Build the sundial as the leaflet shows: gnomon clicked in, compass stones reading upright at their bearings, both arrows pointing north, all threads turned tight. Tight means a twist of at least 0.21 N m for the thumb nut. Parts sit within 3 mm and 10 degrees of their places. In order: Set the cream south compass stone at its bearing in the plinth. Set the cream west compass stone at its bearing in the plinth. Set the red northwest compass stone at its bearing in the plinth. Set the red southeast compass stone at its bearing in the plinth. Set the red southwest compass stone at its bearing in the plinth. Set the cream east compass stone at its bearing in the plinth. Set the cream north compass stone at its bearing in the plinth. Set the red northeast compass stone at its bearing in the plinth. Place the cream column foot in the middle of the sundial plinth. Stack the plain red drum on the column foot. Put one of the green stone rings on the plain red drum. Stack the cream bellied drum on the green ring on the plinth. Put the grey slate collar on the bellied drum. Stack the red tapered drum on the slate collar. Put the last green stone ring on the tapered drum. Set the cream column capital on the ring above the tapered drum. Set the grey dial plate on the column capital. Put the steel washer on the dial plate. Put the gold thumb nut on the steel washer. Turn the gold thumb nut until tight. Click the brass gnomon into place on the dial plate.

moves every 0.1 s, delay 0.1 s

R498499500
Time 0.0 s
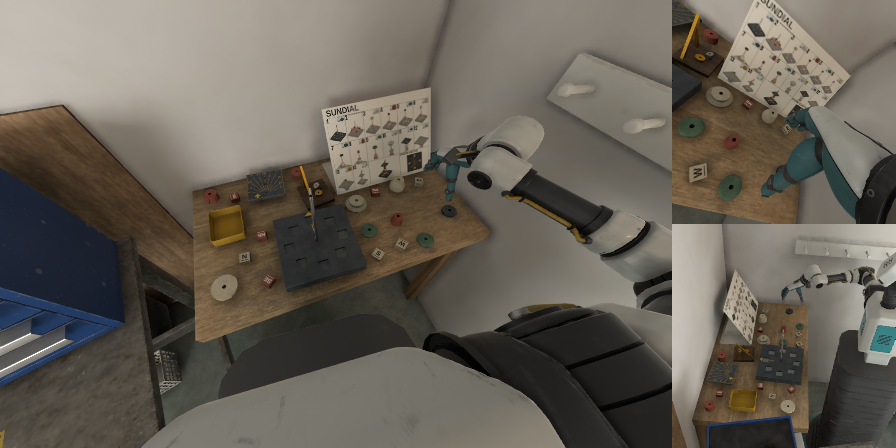C555 R568615362500600500476500597096t515488623i521606624m504606625r487607622l472604602e615572268

R497499500
R494501499500498500500
R488503497501495501500
R480506494502493501500
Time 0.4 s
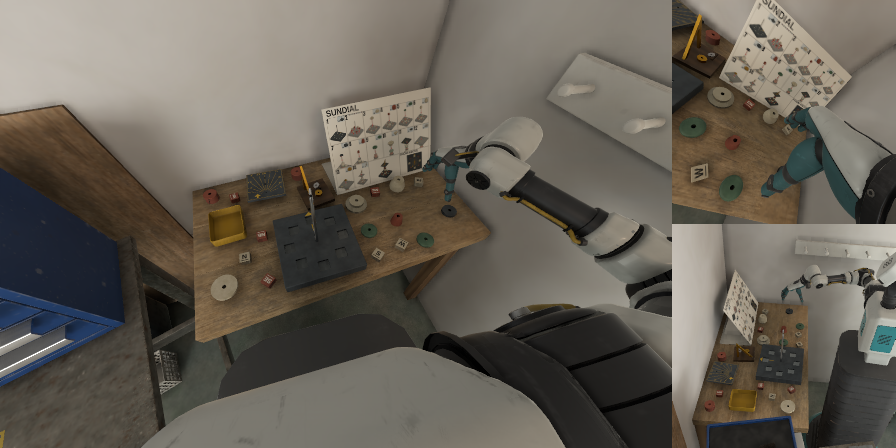C555 R566615361500600500474500597096t515488623i521606624m504606625r487607622l472604602e614574268

R473507492503490502500
R467507491504488503500
R464505491505487503500
R462503491506488503500
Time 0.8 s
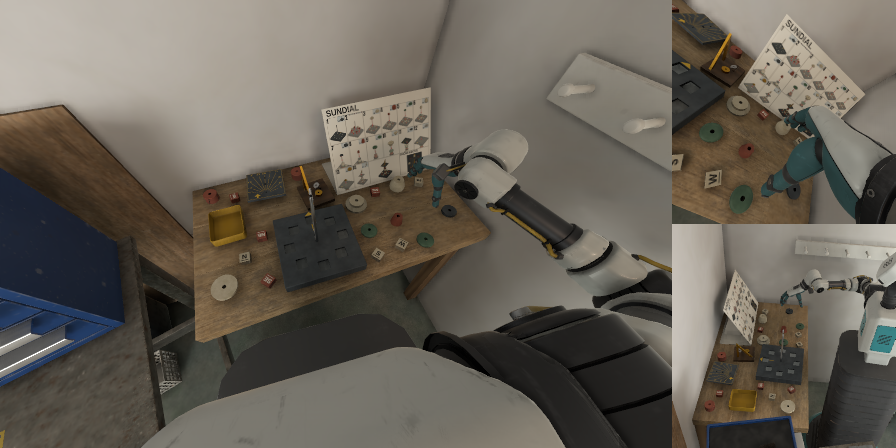C555 R556618358496600504460495592096t515488623i521606624m504606625r487607622l472604602e610585267

R464501492506489502500
R468499492506490502500
R473497494505492502500
R481497496504494502500
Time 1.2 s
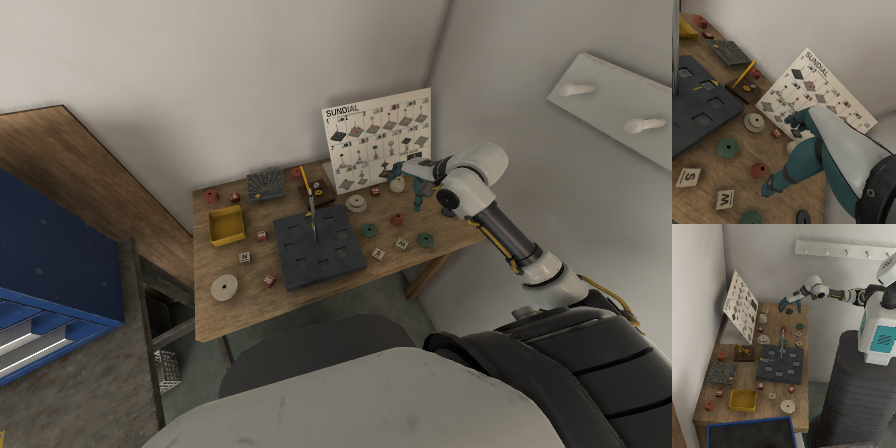C555 R543619355492599512448486584096t515488623i521606624m504606625r487607622l472604602e600601266

R489498498
R496499499501499500500
R498499500
hold
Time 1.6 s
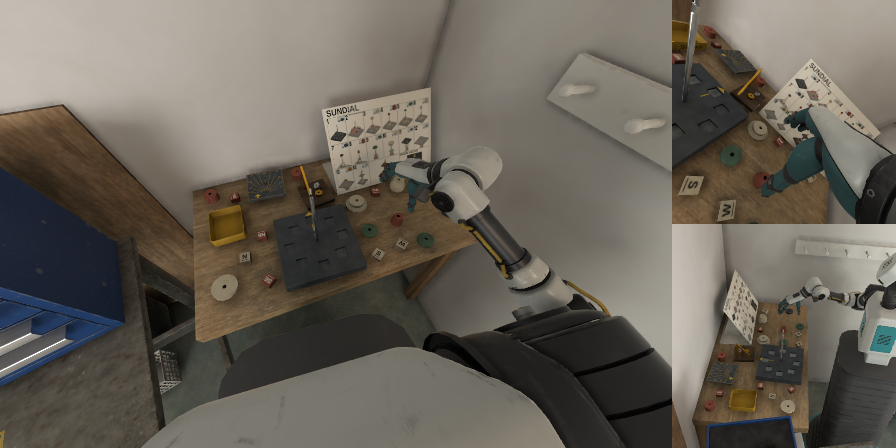C555 R539618355490598514444483581096t515488623i521606624m504606625r487607622l472604602e596606265

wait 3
R498498500
R497497500
hold
hold
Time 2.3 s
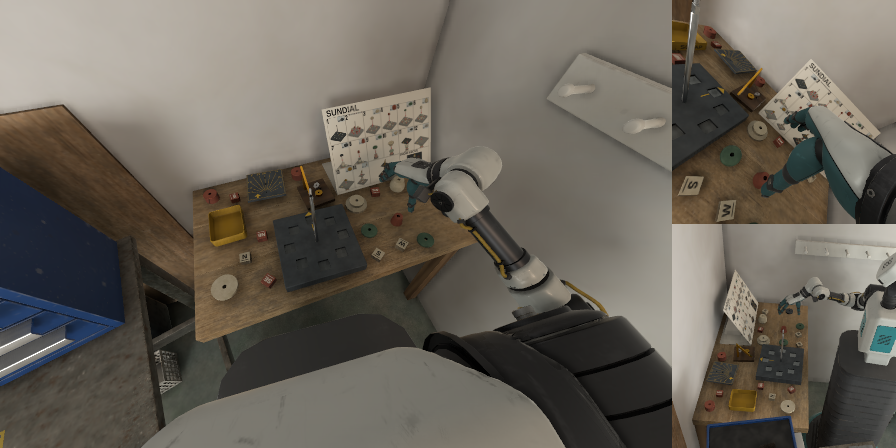C555 R539618355490598514445483581096t515488623i521606624m504606625r487607622l472604602e595606266

hold
hold
Ri498500500m500487500r500495501
Ri496500500m500461491r500472499l501485506
Ri495500500m501444468r501440477l505454502
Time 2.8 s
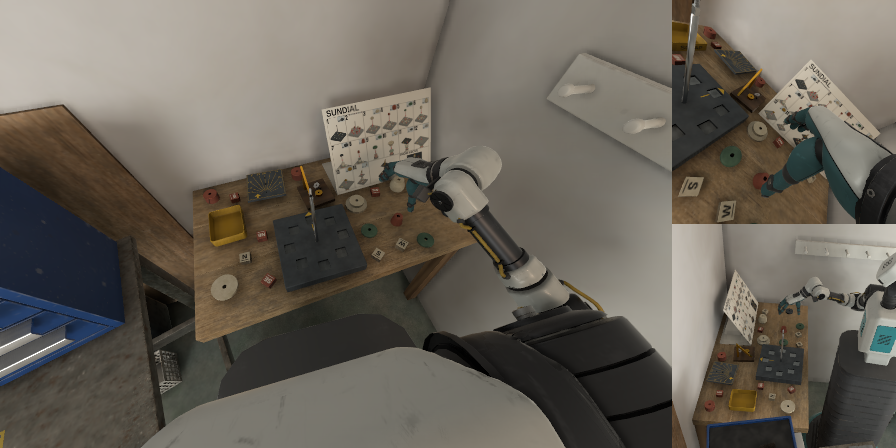C555 R539618355490598514445483581094t515488623i519606624m504589624r487597623l472601604e595606266

Rm502454454r502442452l507437477
Ri498500500m502478461r505468448l506454454
Rr502493469l504483460
Rm500499493l501499481
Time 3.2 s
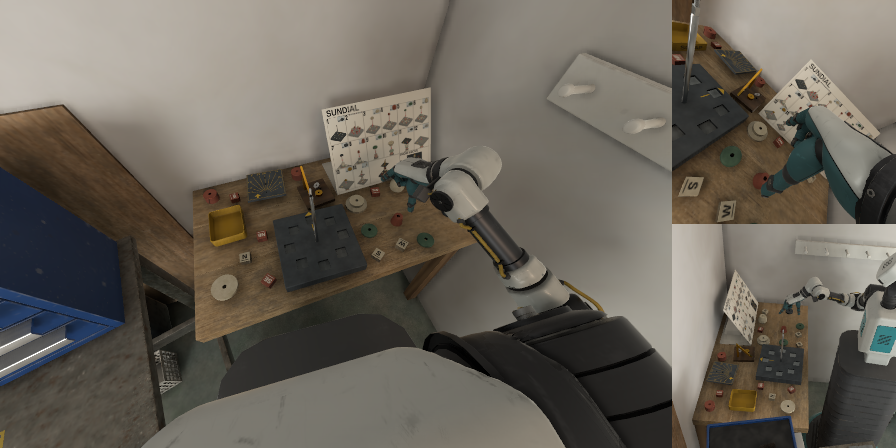C555 R539618355490598514445483581071t515488623i516605624m506544578r490540572l478537572e595606266

Rm500500498r500500498l500501494
R498499499t500509501i500491501r500500498l501500496
R496499495t500512501i500489501
R494504489499498500500t500514501i500486501
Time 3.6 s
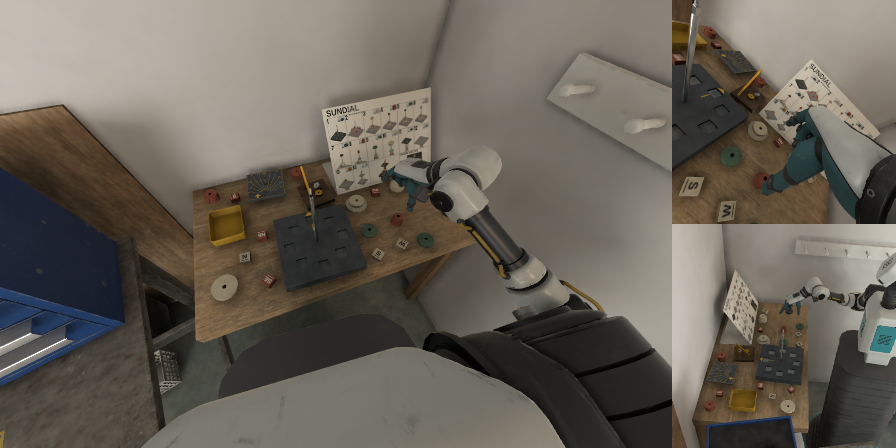C555 R539618354490598514445483581063t515493624i515599625m506544575r490540567l479539561e595606266

R492516483498496499500t500512500i500487500
R490530477497493497500t500513500i500487500
R488542472496488496500t500513500i500488500
R486548469494485495500t500502500i500498500
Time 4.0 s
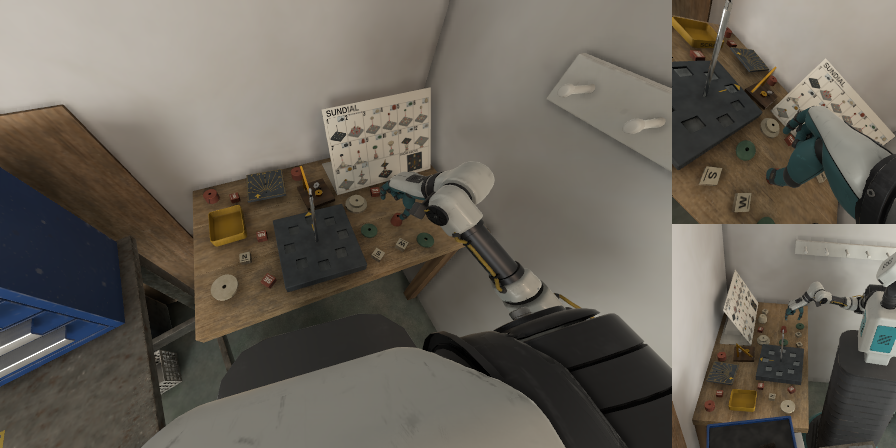C555 R536626347492599511439486578039t515509624i515583625m506544574r490540566l479539560e593609261

R486551468494484494500t501513499i501487499m500500498r500500499l500501498
R487549471494485494500t500502500i500496500m500500499r499500500l500501500
R490544477496488495500t499503500m500500501
R493535486497492497500t499500500m500500501r500500501l500500501
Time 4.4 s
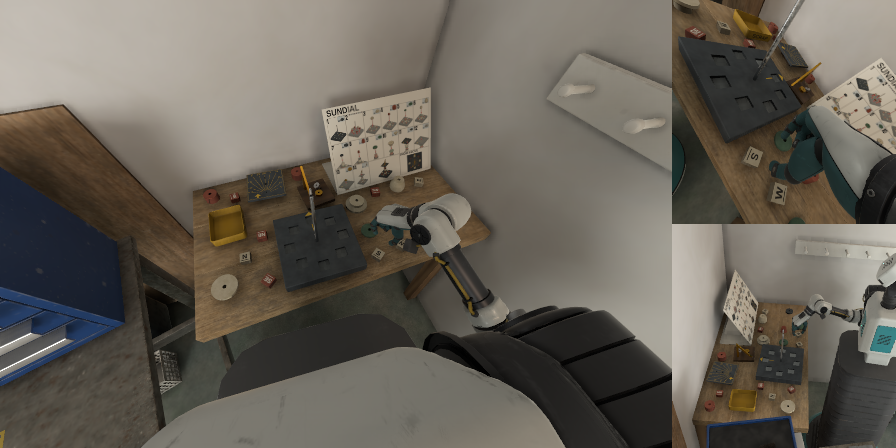C555 R531649334498600501422498562027t515517624i516574625m506544574r490540566l479539559e578622248

R496525493t500501500i499501500
R498516497
R499507499500500499500
R499501500
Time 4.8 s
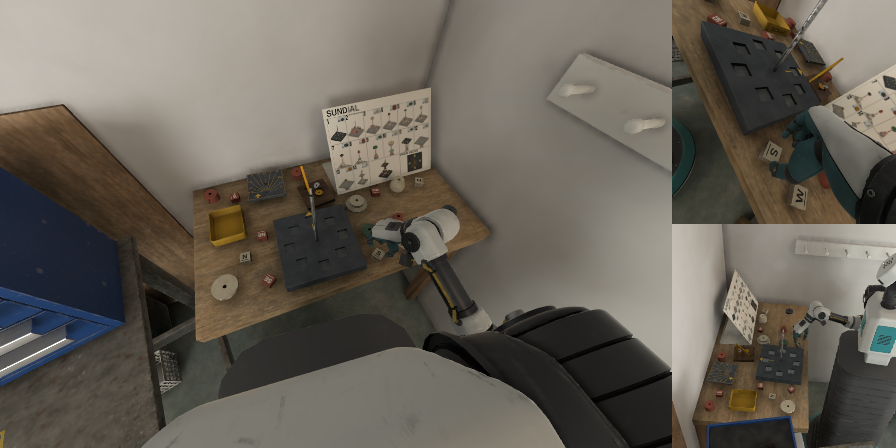C555 R530657332499600500420499560026t515518624i515575625m506544574r490540566l479539560e574625245

hold
hold
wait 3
R499507501
R499514501500499500500
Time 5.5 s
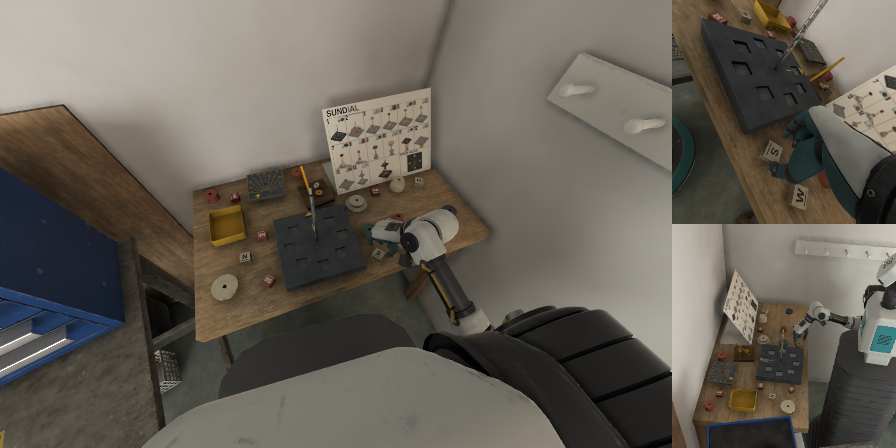C555 R530657332500600500420500560026t515518624i515575625m506544574r490540566l479539560e572625245

R499518500
R499515500
R499509500
hold
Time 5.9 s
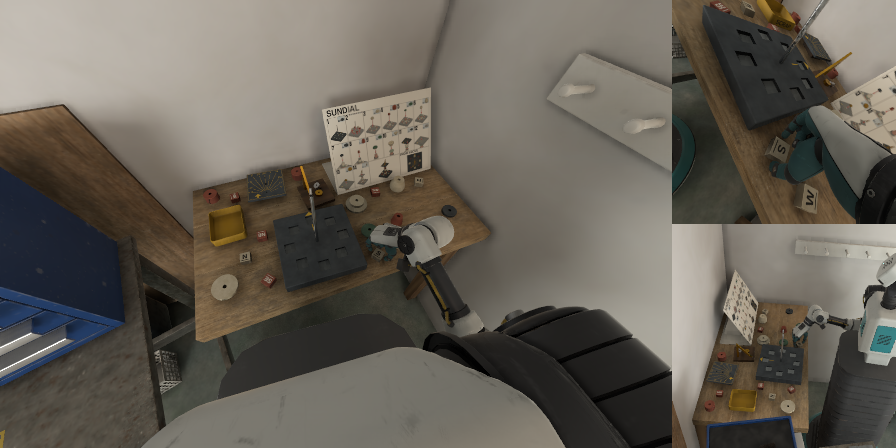C555 R530664332500600500419500559026t515518624i515575625m506544574r490540566l479539560e570626244

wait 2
Rt500505500i500495500
hold
Rt500505500i500495500
Rt500504500i500495500
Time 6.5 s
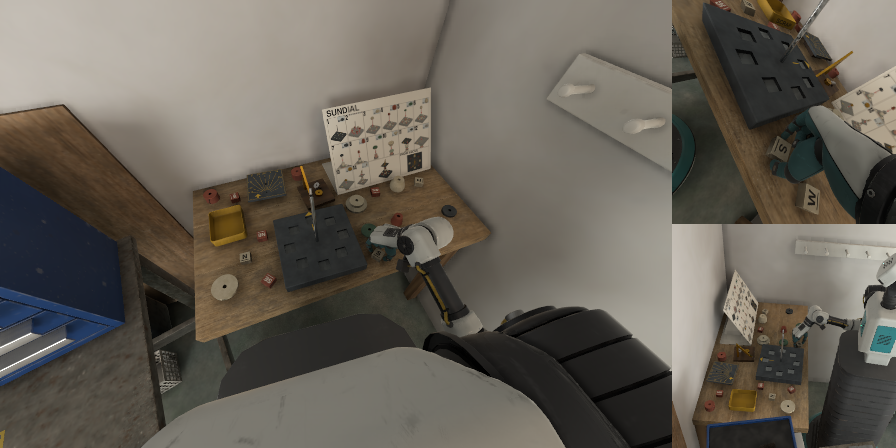C555 R531664332500600500419500559020t515522624i515571625m506544574r490540566l479539560e570626243

Rt500504500i500495500
Rt500504500i500495500
Rt500504499i500496499
Rt501511497i502489497m500500497r500500498l500500498
Rt502518495i503482495r500500497
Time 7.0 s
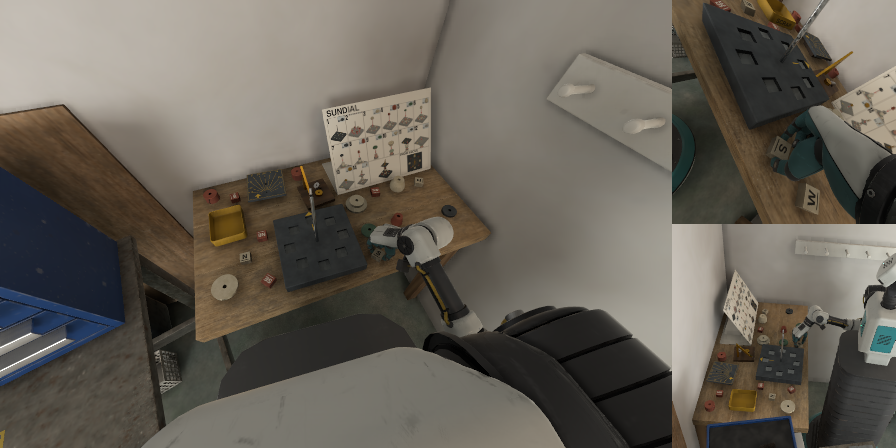C555 R531664332500600500419500559016t515524624i515568625m506544574r490540566l479539560e570626243

R499499500t502519494i503481494m500500497r500500497l501500497
R499493500500498501500t501520495i502480494m500500497r500500497
R498483499500495501500m500500497r500500497l501501498
R494474497499490502500m500500497r500500497l501500498
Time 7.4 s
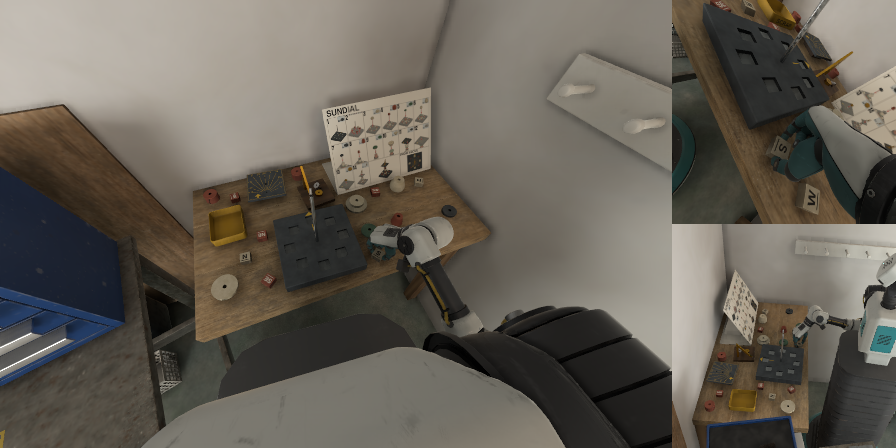C555 R531663332500600500419500558014t515526624i515567625m506544570r490540563l479539557e571626244

R488471493499485503500m500500497r500500497l500500498
R484474491499485503500
R483480490499488502500m500500497r500501497l500500498
R487488492499493501500
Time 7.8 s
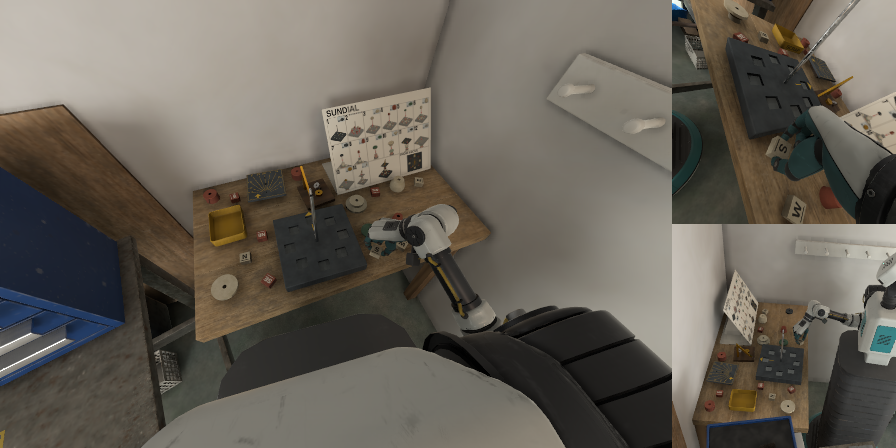C555 R527653329496600499410497544014t515526624i515567625m506544567r490540560l479540554e576623249

R493494496m500500497l500501498
hold
Rm500501498r499501499
hold
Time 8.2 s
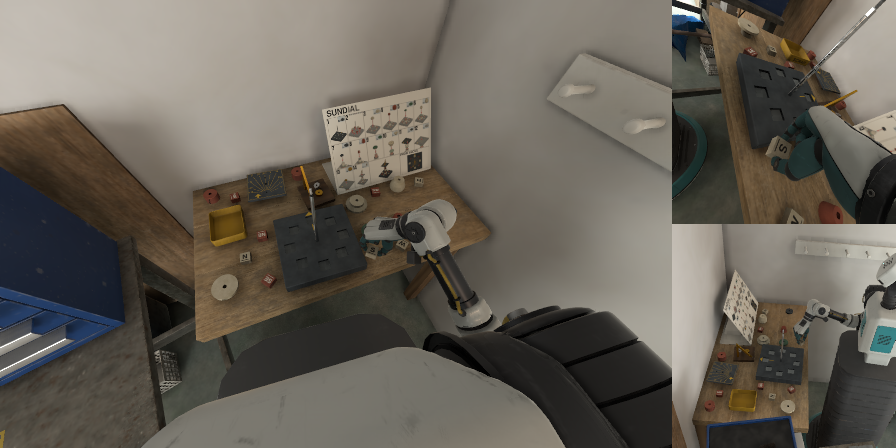C555 R524650327496600498408497538014t515526624i515567625m507544563r490541557l479540552e574624250

Rr500501499l500501499 B500500501
B500500510
B500500527
Rr499502499 B500500546
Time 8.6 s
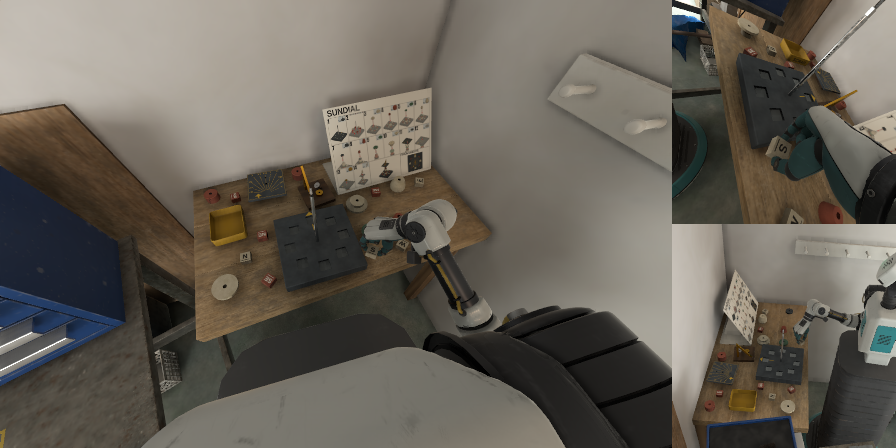C555 R524650328496600498408497538015t515526624i515567625m507545562r490542556l478541551e574624250

B500500558
B500500562
B500500559
B500500548
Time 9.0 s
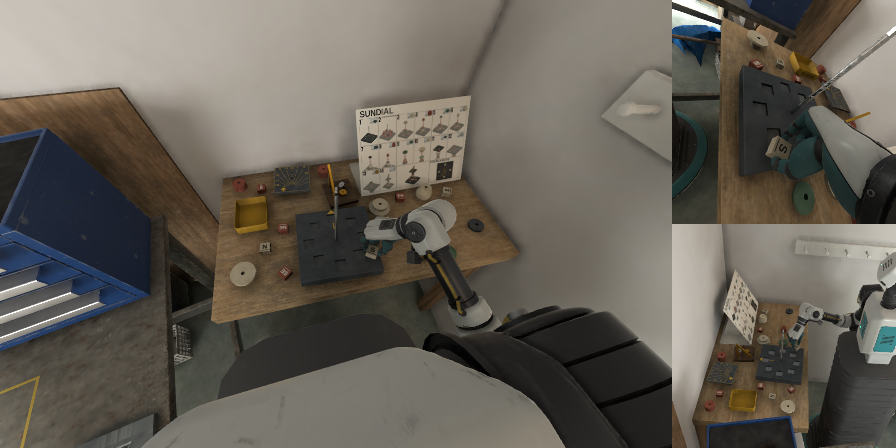C555 R524650327496600498408497538015t515526624i515567625m507545562r489543556l478542551e573624251

B500500532
hold
R499499499
hold
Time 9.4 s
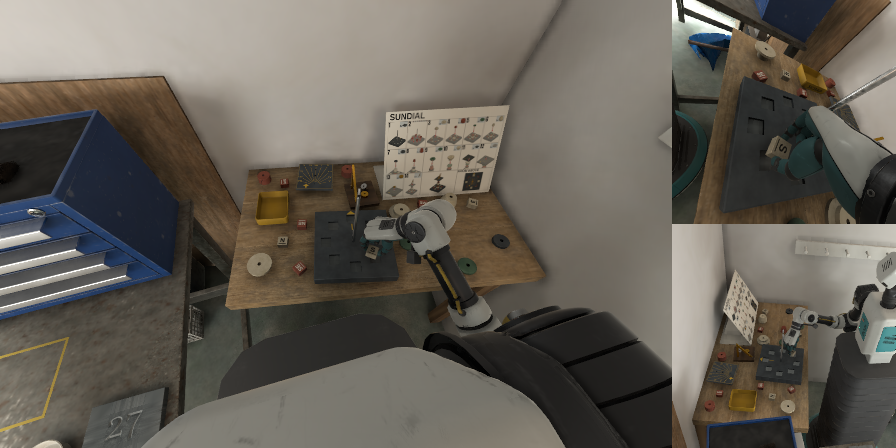C555 R524650327496600498408497538015t515526624i515567625m507545562r489543556l478542551e574624250

hold
hold
R499495496498498500500
R500491490496496500500
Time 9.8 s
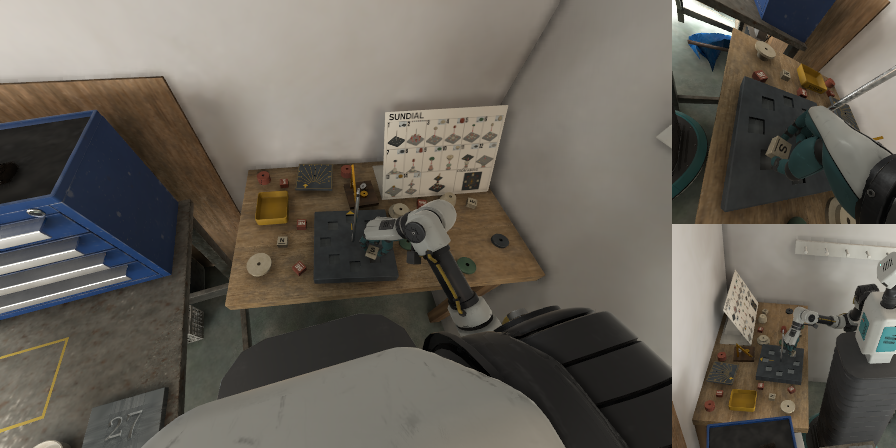C555 R524650327495600498408497538015t515526624i515567625m507545562r489543556l478542551e574624250

R505486484492493501500
R510484481490491501500
R504486483493492503500
R491492486499494505500
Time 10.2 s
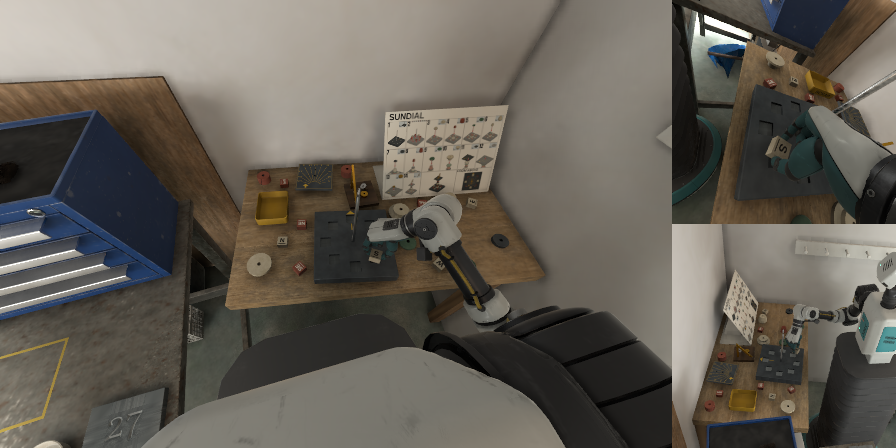C555 R527645321495599487404499529015t515526624i515567625m507545562r489543556l478542551e587616253

R475497489505498507500
R466499492509499507500
R469501495506495505500
R478504498500488502500
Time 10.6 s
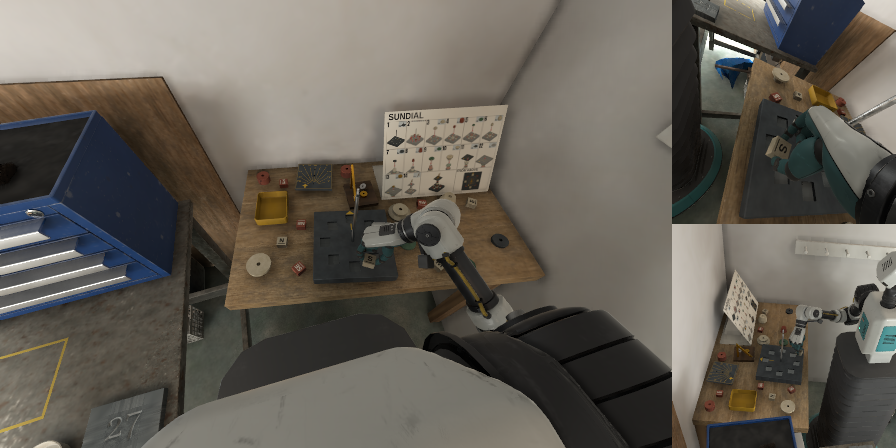C555 R517644317487599494404489524015t515526624i515567625m507545562r489543556l478542551e575624247

R486513505498484499500
R491521510500483497500
R494520509500486497500
R496514504500489499500
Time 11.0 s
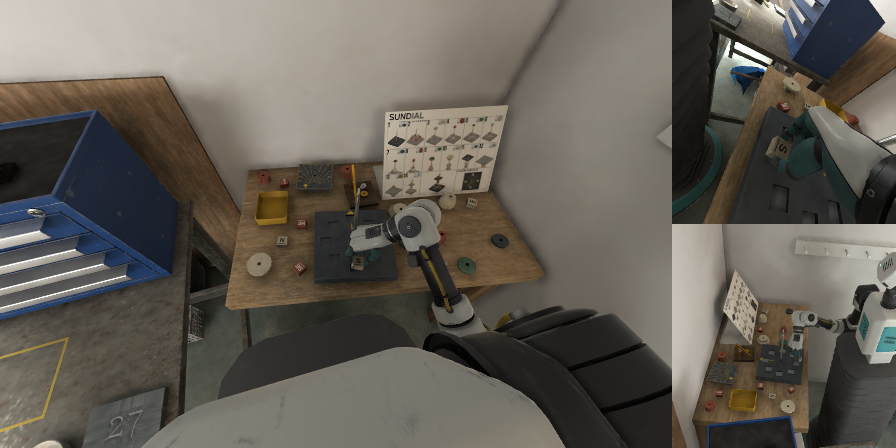C555 R512651319490599491401490504015t515526624i515567625m507545562r489543556l478542551e560629253

R498506501500494500500
R499501499
hold
hold
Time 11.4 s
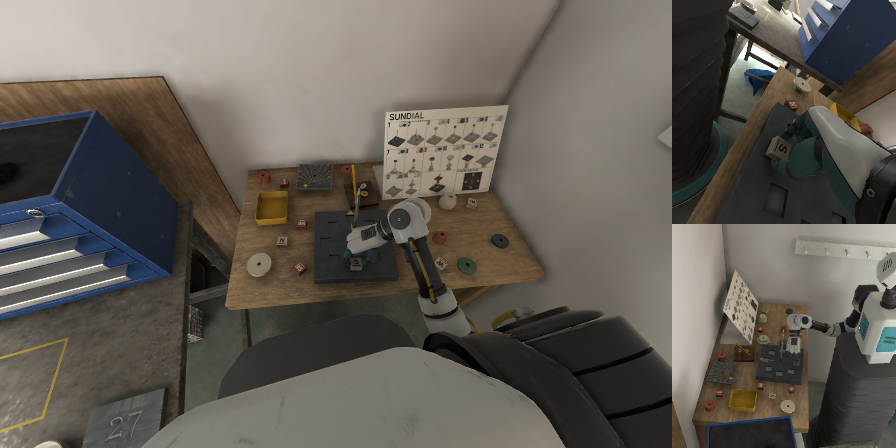C555 R512653319491599490401490496015t515526624i515567625m507545562r489543556l478542551e558629255

R499499500
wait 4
R499499500500499500500
R498500500
R498502500
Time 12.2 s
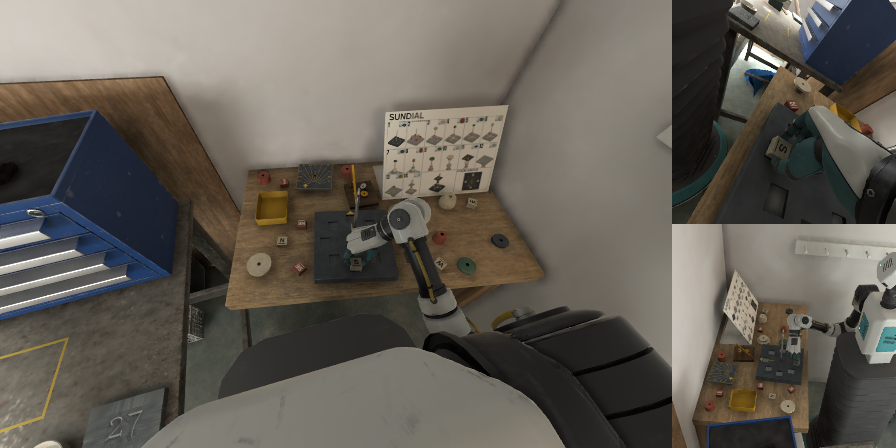C555 R512654319491599490401490496015t515526624i515567625m507545562r489543556l478542551e558629255

R498502500
R500502500
R501500502
R501500501503500498500
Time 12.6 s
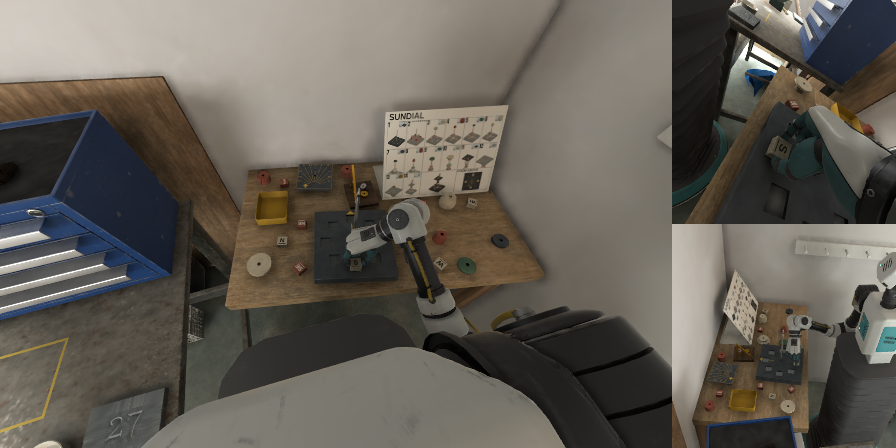C555 R512655320491599490401490496015t515526624i515567625m507545562r489543556l478542551e558629255

R498500500506500495500
R497501497508500493500
R496501497507500494500
R497501498505500496500
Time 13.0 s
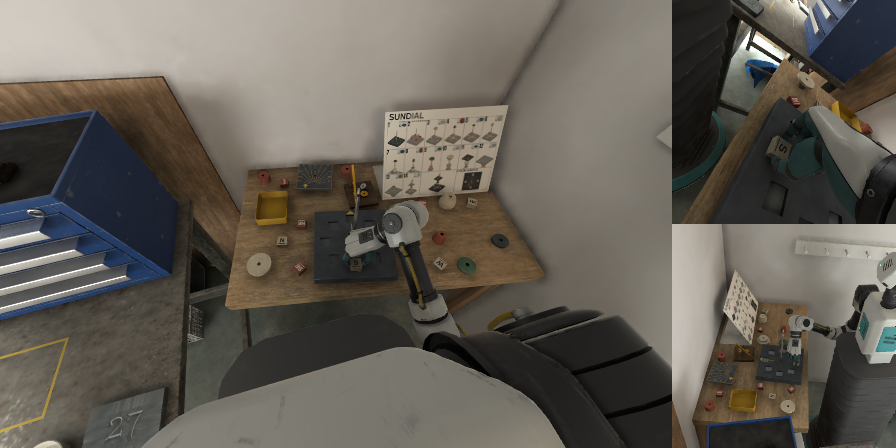C555 R512656319498600499400498495015t515526624i515567625m507545562r489543556l478542551e551631251

R498502499
R499502500
R499501500
hold
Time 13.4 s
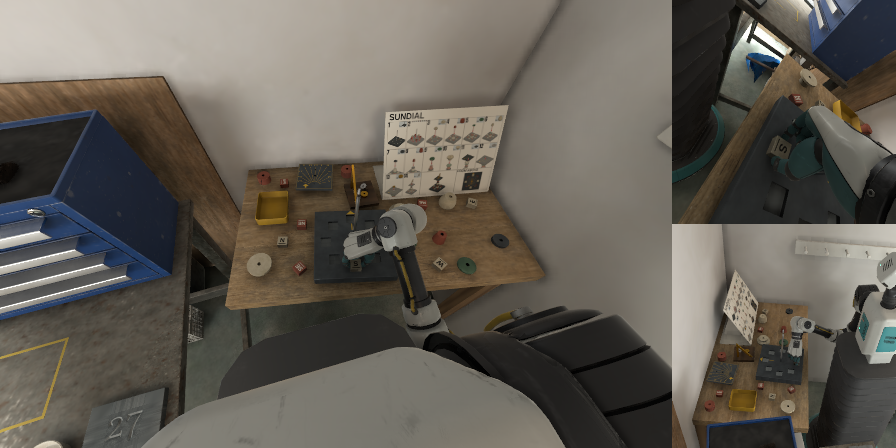C555 R512656319499600501400499495015t515526624i515567625m507545562r489543556l478542551e548631250

hold
R499501500t500510498i502490498
Rt500501500i500500501
Rt500498500i500502500
R500499500t500496500i500504500
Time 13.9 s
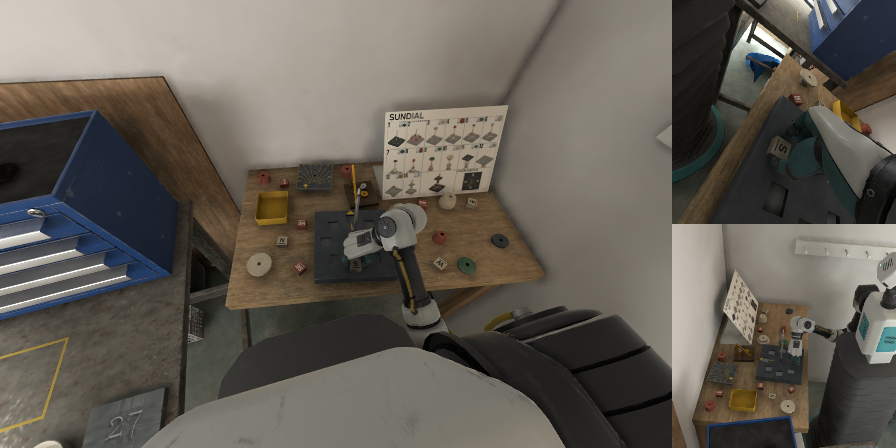C555 R512656319499600501400499495017t515524625i515568626m507545562r489543556l478542551e548631250

R503491500t500493499i500508499m500499503r500499502l500499501
R510483500500498500500t500492500i500508500m500499507r501496503l500500503
R525481502500495500500t500496500i500504500m500498507r500499505l500499503
R539485503500491500500m500500506r500499503l501498506
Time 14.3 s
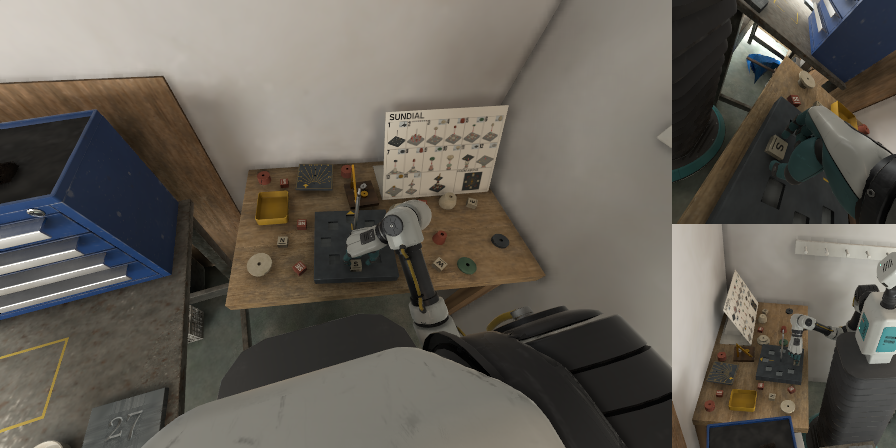C555 R515652319499600501400499493027t515518624i515576625m507544567r490541558l478541553e553631251

R550491503500487500500m500500505r500501505
R554496503500484500500t500501500r500499505l500500503
R557499504499482500500m500500503l500500502
R562500504499479499500r500500502
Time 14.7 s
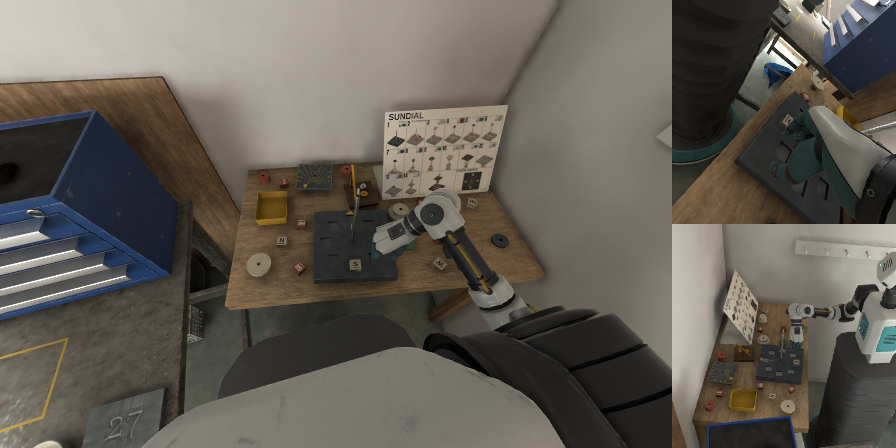C555 R537650321500600500404500472027t515518624i515576625m507543573r490540565l478540558e591612259

R566500504500477499500r500500501
R567500504500477500500r500500501l501500501
R565502504500480500500
R556507504500484500500
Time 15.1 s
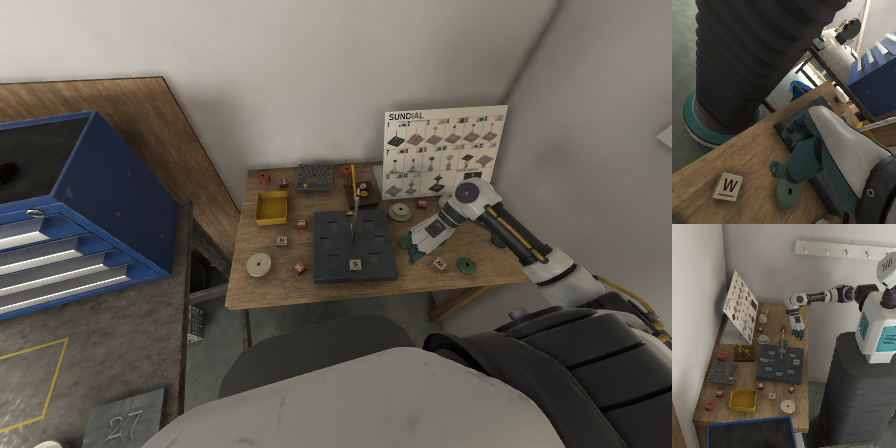C555 R561650322500600500415500447027t515518624i515576625m507543574r490540566l479539559e604597263

R543511503500489499500
R526514501500494499500
R512513500
R503508500
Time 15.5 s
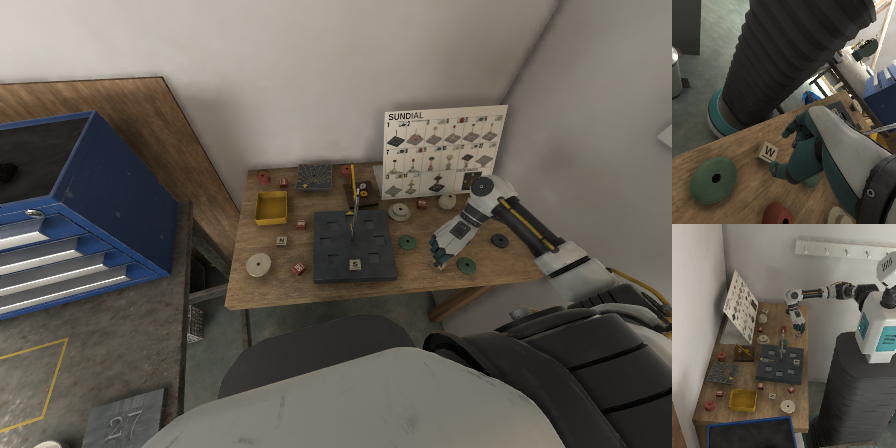C555 R576655323500600500423500436027t515518624i515576625m507543574r490540566l479539560e605593265

hold
hold
hold
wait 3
R498506499
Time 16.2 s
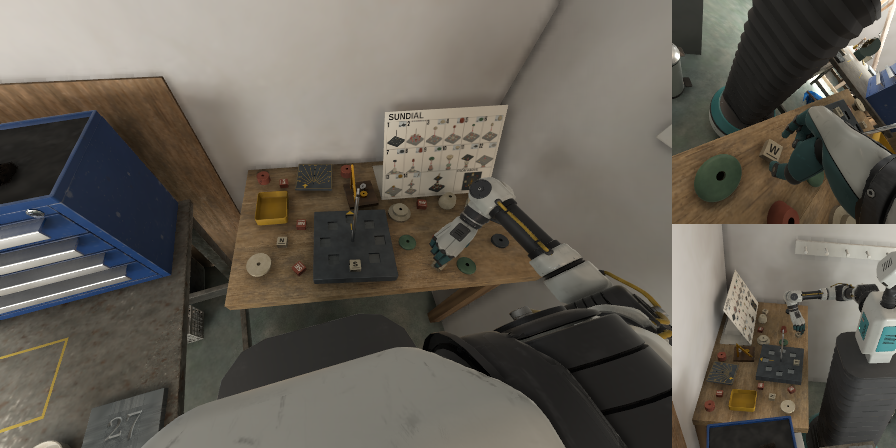C555 R577657323500600500423500436027t515518624i515576625m507543574r490540566l479539560e604595265

R498513499
R499516499
R500513500
R499508500
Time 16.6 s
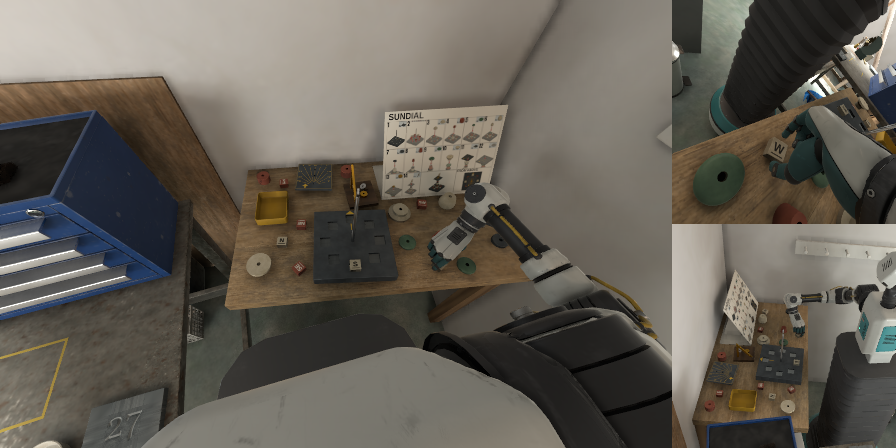C555 R577662323500600500423500436027t515518624i515576625m507543574r490540566l479539560e602599265

hold
hold
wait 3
R500498499
hold
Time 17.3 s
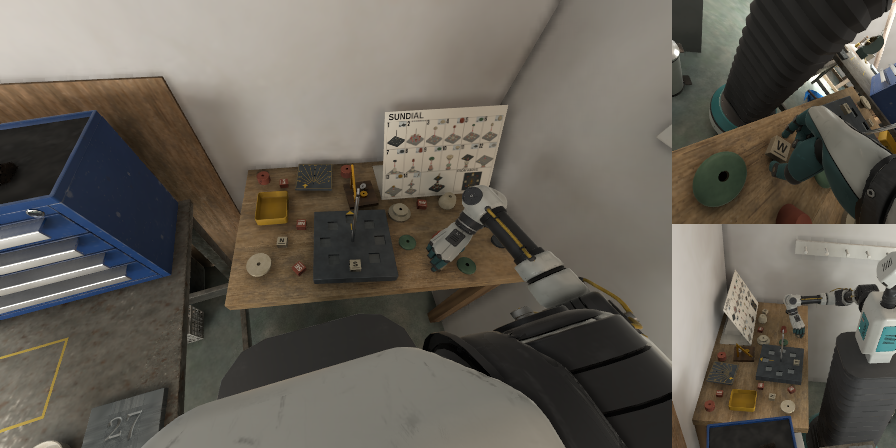C555 R577664323500600500423500436027t515518624i515576625m507543574r490540566l479539560e600601265

hold
hold
Rt500505500i500495500
hold
Ri500494500
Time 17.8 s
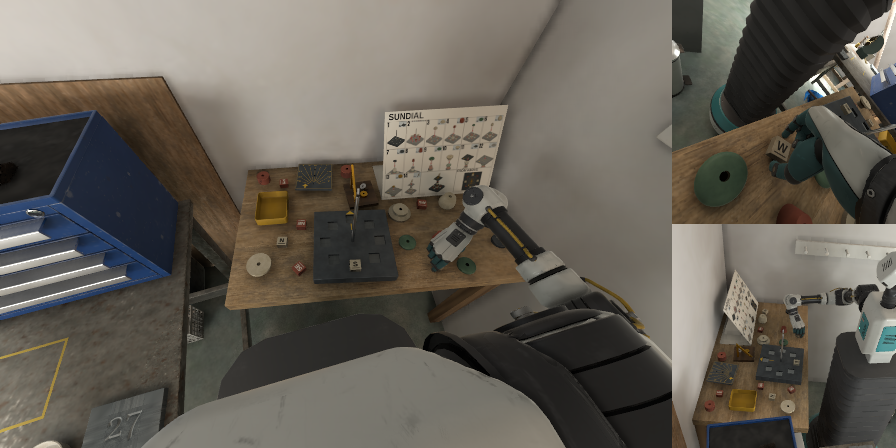C555 R577664323500600500423500436025t515519624i515575625m507543574r490540566l479539560e600601265

Rt500504500i500494500
Rt500504500i500494500
Rt500504500i500494500
Rt500503499i501495499
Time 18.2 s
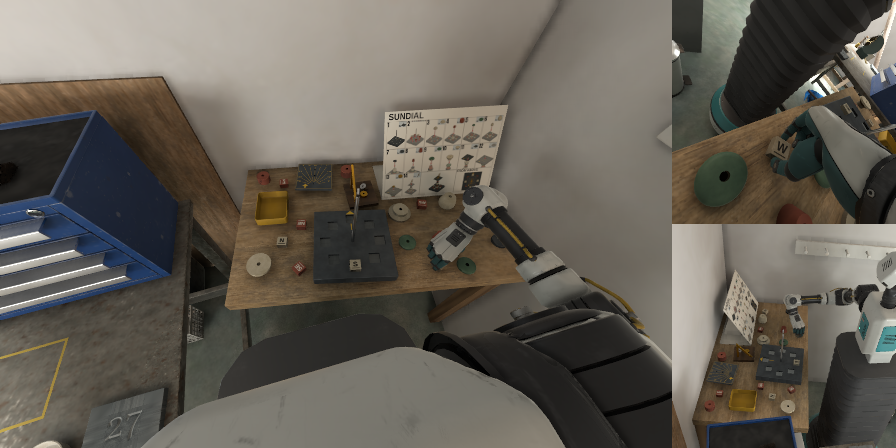C555 R577664323500600500423500436017t515524625i515568626m507543574r490540566l479539560e600601265

Rt501511497i502488496m500500498r500500498l500500498
Rt501518495i503482494m500500497r500500497
Rt502521494i503481494m500500497l501500497
R498493501m500500497r500500497
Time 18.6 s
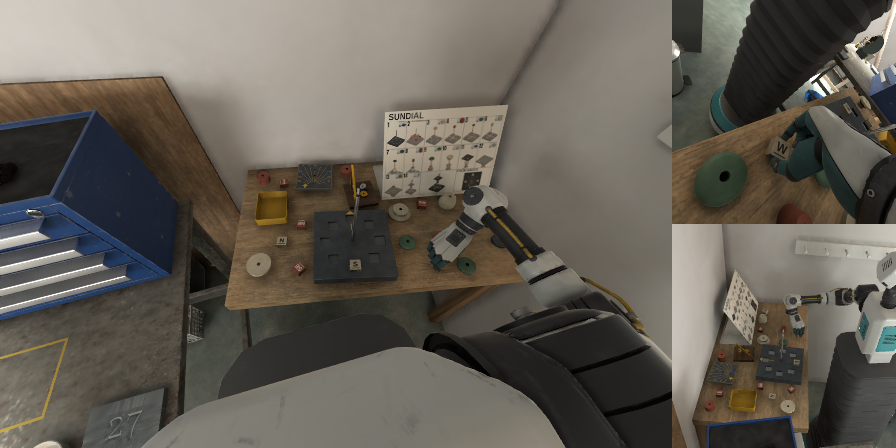C555 R577664323500600500423500436015t515525624i516566625m507543572r490540564l479539558e600601265

R495483502m500500497r500500497l501501497
R487470508500506499500m500500497r500500497
R475460515500516499500m500500497r500500497l500500498
R466456522500527500500i502481494m500500497r500501497l500500498
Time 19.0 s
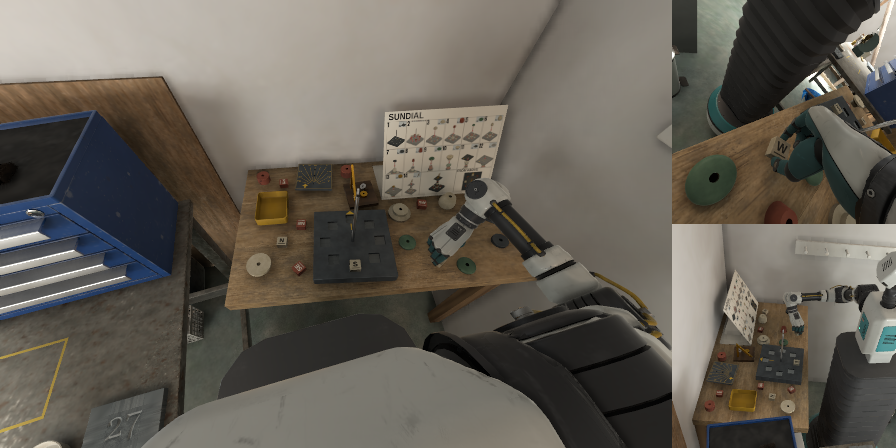C555 R572654326501600500417501444015t515525624i516566625m507543568r490540560l479540554e603596266

R461458525500534500500
R460462526500537500500m500500497r500501498l500501498
R460465525500538500500
R462467523500539500500
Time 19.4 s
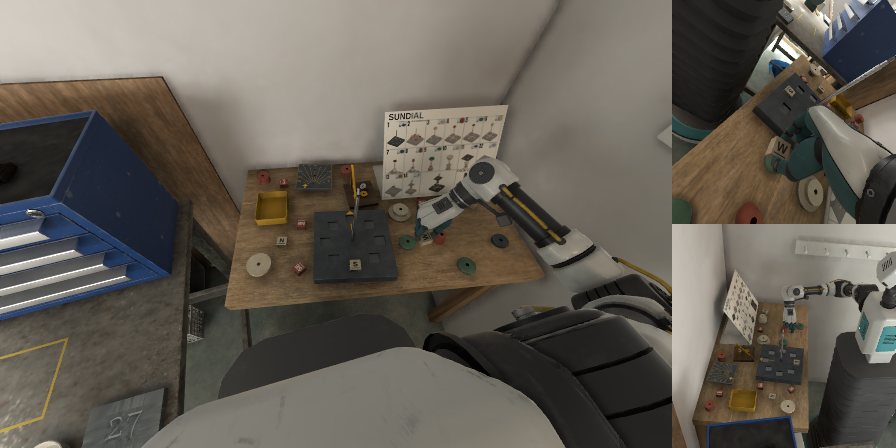C555 R557639336502600499401502488015t515525624i515566625m507543564r490541558l479541552e607590268

R463469523500539500500m500501498r500501499l500501499
R464469523500539500500
R462469524500539500500
R463469524500537500500m500501500r499501499
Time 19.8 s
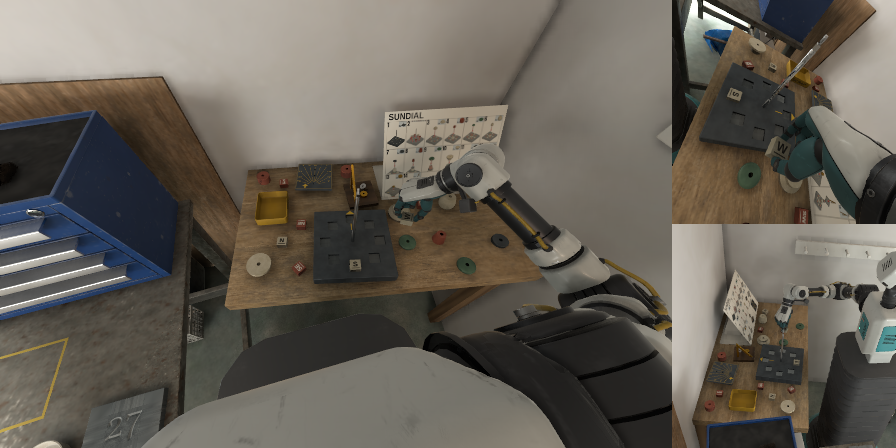C555 R543626345502600498409503541015t515525624i515566625m507544563r490542557l478542551e600598271

R465471523500532500500
R467471522499529500500
R468472521499526499500
R466471521499523499500
